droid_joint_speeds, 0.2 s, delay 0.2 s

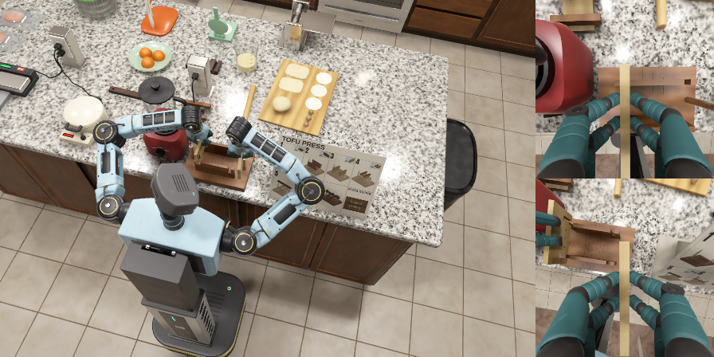R joints 119 44 -77 112 -71 105 -27, 403 -130 279, 25 5 -97, 17 -98 0, 6, tips 18 -11 130, 19 11 130, -19 11 130, -19 -11 130. L joints 104 28 -83 100 -90 96 -19, 487 62 175, 26 -1 -96, -1 -100 1, 6, tips 19 11 131, 19 -11 130, -19 -10 130, -19 11 130. Torso joints 684. Base. Camera -426 -376 1576, 49 8 -87, 23 -97 4

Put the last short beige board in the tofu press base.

[0.00, 0.00, 0.00, 0.00, 0.00, 0.00, 0.00, 1.00, 0.000, 0.000, 0.000, 0.000, 0.000, 0.000, 0.000, 0.000, 0.000, 0.000, 0.000, 0.000, -0.03, 0.01, -0.02, 0.02, -0.03, -0.02, 0.01, 1.00, 0.000, 0.000, 0.000, 0.000, 0.000, 0.000, 0.000, 0.000, 0.000, 0.000, 0.000, 0.000, 0.000, 0.000, 0.000, 0.00]
